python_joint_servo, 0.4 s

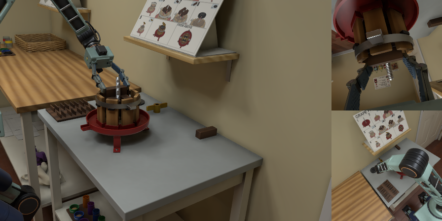R joints -27 34 -6 108 -55 74 -38, 480 -69 191, 4 -87 -50, 100 5 0, 83. Torso joints 294. Base. Camera 19 -1106 550, 51 77 -37, 84 -54 5
arm.servo_j([-0.466, 0.602, -0.111, 1.889, -0.958, 1.300, -0.665])
arm.gripper.move(0.083)
torso.move(0.294)
base.move(0.000, 0.000, 0.000)

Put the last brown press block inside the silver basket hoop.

arm.servo_j([-0.471, 0.598, -0.106, 1.886, -0.949, 1.306, -0.666])
arm.gripper.move(0.098)
